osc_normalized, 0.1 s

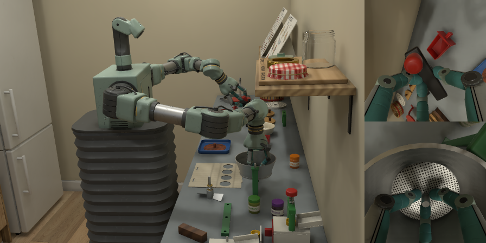R 541 -75 103, -1 -1 -100, -100 4 1, 16, tips 0 -15 146, 14 8 146, -14 8 146. L 497 381 255, 59 23 -77, -42 -73 -54, 13, tips 0 22 146, 6 -9 141, -6 -9 141. Base. Camera 474 -1636 800, -13 94 -30, 99 12 -6

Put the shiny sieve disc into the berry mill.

[0.000, 0.000, 0.000, 0.000, 0.000, 0.000, 0.61, 0.000, 0.000, 0.000, 0.000, 0.000, 0.000, 0.000, 0.000, 0.000, 0.000, 0.000, 0.000, 0.000, 0.000, 0.000, 0.72, 0.000, 0.000, 0.000, 0.000, 0.000, 0.000, 0.000, 0.000, 0.000, 0.000, 0.000, 0.000]
